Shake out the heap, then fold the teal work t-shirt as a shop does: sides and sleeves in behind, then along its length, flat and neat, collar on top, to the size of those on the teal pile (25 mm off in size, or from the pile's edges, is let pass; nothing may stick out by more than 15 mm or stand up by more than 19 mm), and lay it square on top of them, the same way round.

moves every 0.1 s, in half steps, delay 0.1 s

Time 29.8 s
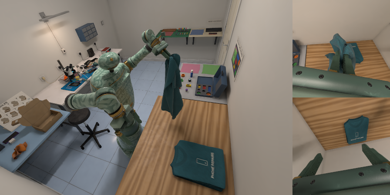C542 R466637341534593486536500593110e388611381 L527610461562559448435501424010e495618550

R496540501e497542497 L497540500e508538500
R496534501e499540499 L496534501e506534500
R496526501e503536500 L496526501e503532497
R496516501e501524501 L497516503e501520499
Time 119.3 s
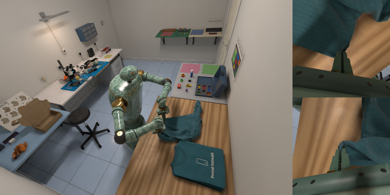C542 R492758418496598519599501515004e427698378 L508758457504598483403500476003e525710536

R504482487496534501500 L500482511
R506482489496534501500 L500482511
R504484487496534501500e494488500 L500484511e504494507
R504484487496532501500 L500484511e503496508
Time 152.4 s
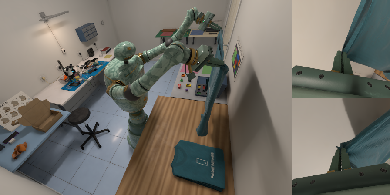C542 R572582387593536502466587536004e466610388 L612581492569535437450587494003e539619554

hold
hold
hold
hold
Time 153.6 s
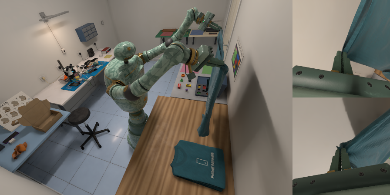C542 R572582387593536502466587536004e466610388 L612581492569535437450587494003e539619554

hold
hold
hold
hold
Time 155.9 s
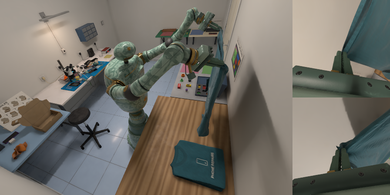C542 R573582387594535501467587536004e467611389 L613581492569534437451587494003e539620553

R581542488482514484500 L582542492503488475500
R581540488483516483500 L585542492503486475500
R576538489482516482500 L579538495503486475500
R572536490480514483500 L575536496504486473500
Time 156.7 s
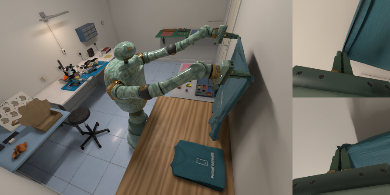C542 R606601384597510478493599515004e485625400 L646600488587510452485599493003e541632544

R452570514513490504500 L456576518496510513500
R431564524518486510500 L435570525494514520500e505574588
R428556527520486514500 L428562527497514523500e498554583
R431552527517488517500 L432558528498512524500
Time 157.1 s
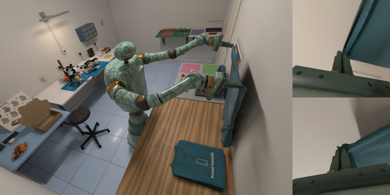C542 R596616387598517486487596524004e473634384 L636616492582516446475596491003e543648562

R432552525514488517500 L435556528498512524500
R431552524515488516500e444512457 L433556527500512523500
R431550527515490516500 L432552525500512523500
R431550527517490517500 L431554527500512523500
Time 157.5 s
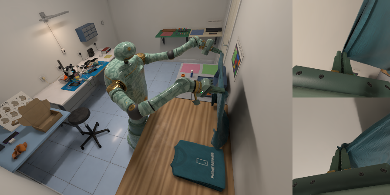C542 R582628392596529496474591533004e461637375 L622628497574529439459591493003e540655575

R431556527518488518500 L432560528500512525500
R432562525518486518500 L433566527500512528500
R432566525518486518500 L433566527500514528500
R432566525520486520500 L433566527500514528500
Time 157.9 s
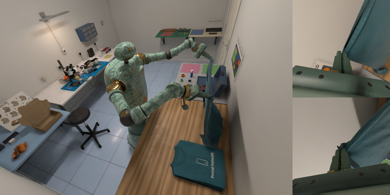C542 R567641398591541509459581541004e450642369 L608641503562541433442582496003e535660588

R431564527520486520500 L432566528500514528500
R431564527517486520500e448514484 L431566527500514528500
R431564527517486520500e451512487 L431566527498514527500
R431562527520486520500e453516490 L432566528498514527500
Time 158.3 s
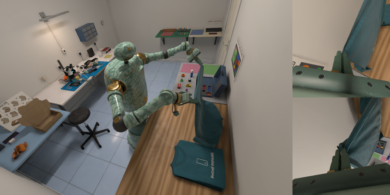C542 R553656404583551524444568547004e439646366 L593656508545551427427568503003e527663600

R431564527520486520500e452518491 L433566527498514530500
R432562525520486520500 L433564527498514530500
R431564527520484520500 L431564527500514528500
R431562527520484520500 L429562528500514528500
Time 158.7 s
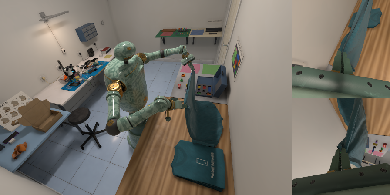C542 R539670409571558540430552549004e429650364 L579670514527557422415552510003e519663609

R429562525520486520500 L431564529498514527500
R429562525517486520500 L432564528498514527500
R432564525511488517500 L433564527503512523500
R435566525506492517500 L435566525508508517500
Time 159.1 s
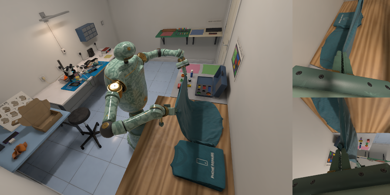C542 R524684414558561554419535547004e421653364 L564684519508560420408536518003e511662617

R433568524504494518500 L433568527510508516500
R433568524504494518500 L435566528508508514500
R433568524503492517500 L436568527508506514500
R435568525503492517500 L435568525510506516500
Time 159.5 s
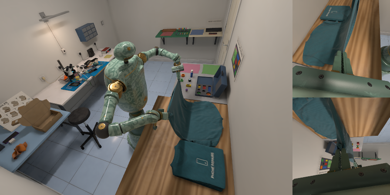C542 R510699420548565559414524544003e414654364 L550699525497565424406524525003e504658622

R435566525503494517500 L435568525510508516500
R433566524503494517500 L436568527508506514500
R433566524503492517500 L433566527508506514500
R433568524503492517500 L433566527510506513500
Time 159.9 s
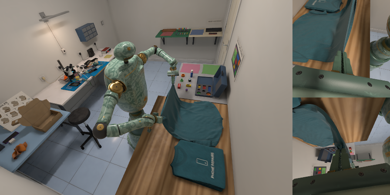C542 R496714425537569562409512540003e410656365 L537714530486569429406513530003e501655624

R435570522496496516500 L436570527511506509500
R435574522490498513500 L436574527516504504500
R435574522489498511500 L436572527517502500500
R435574522486498511500 L435572525517502500500
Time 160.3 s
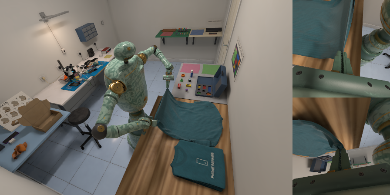C542 R482730430528574561407504537003e409658366 L523730535480575436406505534003e499656625

R435574522486498511500 L435572525517502500500
R439572521486498511500 L438572525517502500500
R446568517483498511500e514526503 L446568522518500496500
R456562515479500510500e520530503 L457562517521500493500
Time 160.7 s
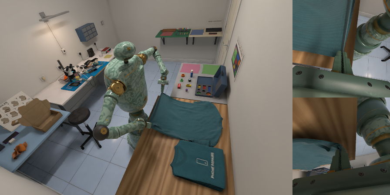C542 R469747436521582553407500536003e410664367 L509747540480582446407500536003e498661625

R460560511477500508500 L462560515523500492500
R462560510477500508500 L463560517523500492500
R460560511477500508500 L463558517523500492500
R463556511479500507500 L465554515520500492500
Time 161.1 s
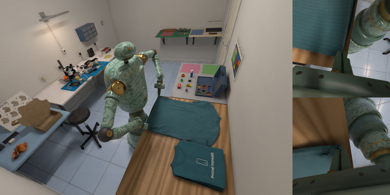C542 R460760439515591539407500536003e414673369 L500761544485591460406500535003e495670623

R479534507487500504500 L479534510513500493500
R493510501
hold
hold
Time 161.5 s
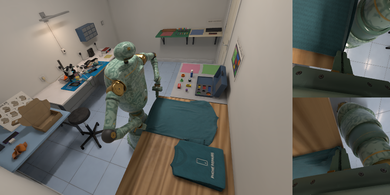C542 R456766441513594533407500536003e415677370 L496767545489594467406501535003e494674622

hold
hold
R494502500499500501500 L494502503501500501500
R487504501e487506504 L489504506
R486504503e477510508 L486504508501502501500
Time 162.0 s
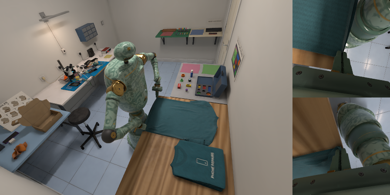C542 R455767441512594532407500536004e414678371 L495767546488594468406500535003e494674622

R486504503e474512511 L486502508
R487504504e466516514 L487502507
R486504503499498501510e457518517 L489504506501500501510
R489502500e470512513 L491502506
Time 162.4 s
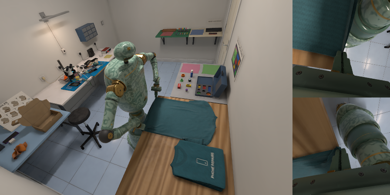C542 R452768442512594532406500535004e406681374 L493768547487594468407499536003e493674623

hold
R501500499499500499497
L501500499
hold
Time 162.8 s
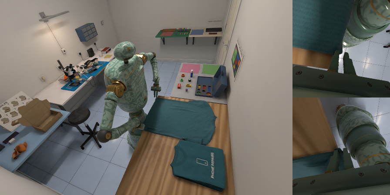C542 R452768441512594531406500535011e405681374 L492768547487594469407499536013e493674623

R499498501500500500515 L500500500500500500513
hold
R500500500
hold
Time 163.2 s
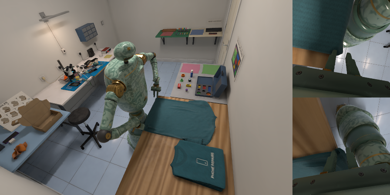C542 R452768441512594531406500535026e405681374 L492768547487594469407499536026e493674623

hold
hold
R500496500 L500496500
R496478496 L500478506
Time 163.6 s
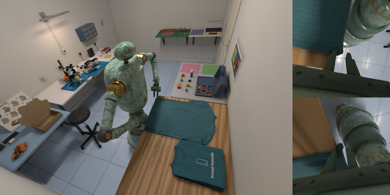C542 R452768442512594531406500535026e405681374 L492768547487594469407499536026e493673623

R494458491 L501458513
R493448490 L501448513
R496452487500500500503 L506452511500498500503
R517468472 L533466502501494501500
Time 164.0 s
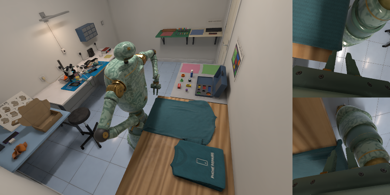C542 R450758439512594531406500535029e403673371 L493758550487594469407499536026e495663625

R538484456500498500503 L561480493501490504506
R548492449500496500500 L574486489501486504500
R553492448501496499503 L575486488501486504509
R550492448 L574486489501486504500
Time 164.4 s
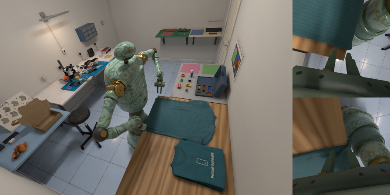C542 R460755428512594532406500533035e405669369 L508754548487594469404496526035e498663624

R550490451500496497500 L571484489503486503500
R551478466497486494500 L559474483504480504500
R551466486494476489500 L545464478506476503503
R550462493493470487500 L540460475506476500500
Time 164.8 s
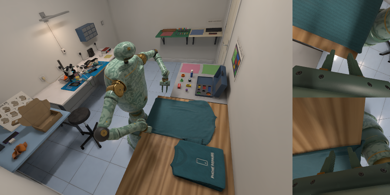C542 R472751421513594531403506523035e408668368 L521748544489595469401492512038e501666622

R548460495493470487504 L540458475506474500500
R550460493494470489500 L540458472507474501500
R551462495494470489500e528498494 L540458475507474501504
R551462495494470486500 L540458475507474501500
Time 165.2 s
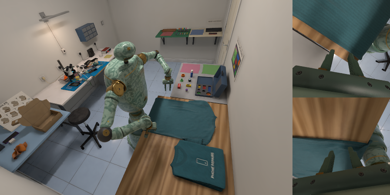C542 R483742419515594529401516499039e414669367 L530738539494596472401491491042e505669618

R550460493494472486500 L540458475506474500500
R551460495496472487500 L540458475506474500500
R551460495494470489503 L540458475506474503503
R551460495493470487500 L538458473506474503500
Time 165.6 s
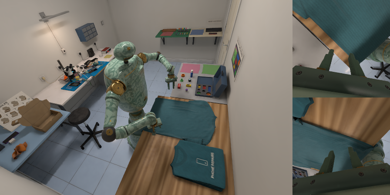C542 R494733418517594529406525476042e421669367 L539729533498597476405491471045e511673613

R548462495493470487500 L537460475506476500500
R535464504494470489500 L530460473504476499500
R524466513494470491500 L524462470501476499500
R518468516493470493500 L520462469500478497500
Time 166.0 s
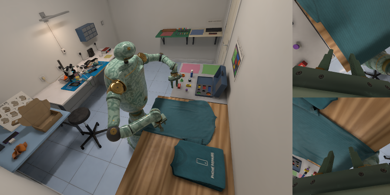C542 R502725419519594528417530454042e428668367 L546720527502598479412492453045e518673606

R520468517493470493500 L519462470501478496503
R520468517493468493500 L520462469501476496500
R520468517493468493500 L520464469500478497500
R518468516493470493500 L519464470500478497500
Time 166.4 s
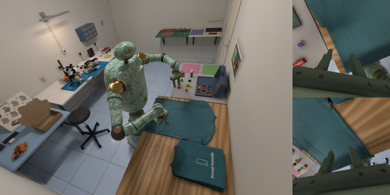C542 R507718422517595527432531433042e436667368 L550712520508598480421494439048e525672599

R517468517493470493500 L519462470501478496500
R518468518493470493500 L519462470501478496500
R520466517493470493500 L520462472500476497500
R520466517493470493500 L520464472500476497500
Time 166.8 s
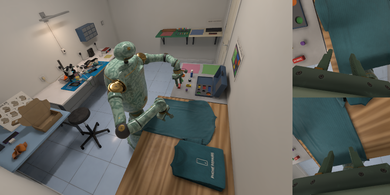C542 R511711426517595525451530418042e443664369 L554704513514597483433496426048e531668591

R520468517493468493500 L519462470501478496500
R520468517493468493500 L519462470503478497500
R518466516492470491500 L519462470500478497500
R518468516492470491500 L519462470500478497500
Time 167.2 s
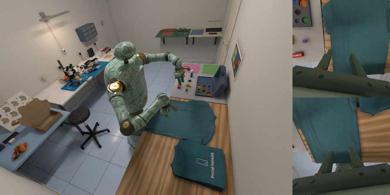C542 R515704429516596522474526407042e450660370 L559695506519597486447498415048e537662583

R518468518493468493500 L520462472501476496503
R520466517493468493500 L519462470501476496500
R518468516493472493500 L517464472500480497500
R510482510496484496500 L510478484500488497500
